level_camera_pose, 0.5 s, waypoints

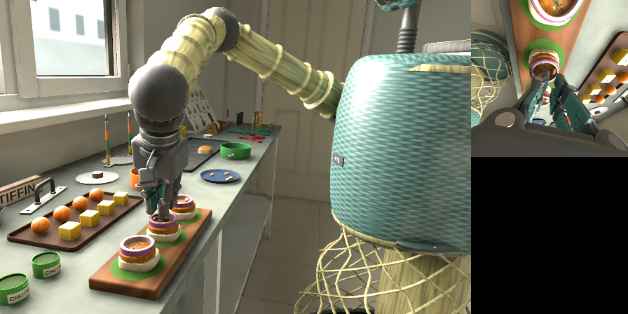R -127 247 604, -7 91 40, -93 -21 31, 13. Camera 331, 1 24 97, 100 -5 0
R468562401493591540407479531013

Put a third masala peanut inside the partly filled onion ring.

R470558412494591540407481531016
